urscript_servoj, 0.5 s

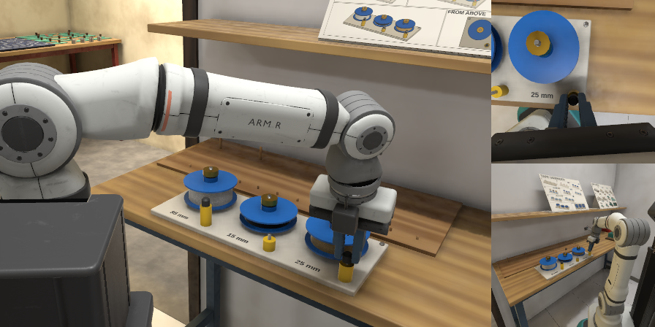R joints 78 -12 113 11 70 -50, 173 -342 55, 21 -12 -97, -52 -86 0, 15. Torso joints 121. Base. Camera -397 -123 438, 92 -9 -38, -9 -100 3
servoj([1.3625, -0.2168, 1.9709, 0.1889, 1.2274, -0.8688])
rq_move(220)
set_torso([0.121])
set_base([0.000, 0.000, 0.0000])

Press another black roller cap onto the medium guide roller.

servoj([1.3623, -0.2126, 1.9861, 0.1900, 1.2086, -0.8725])
rq_move(255)
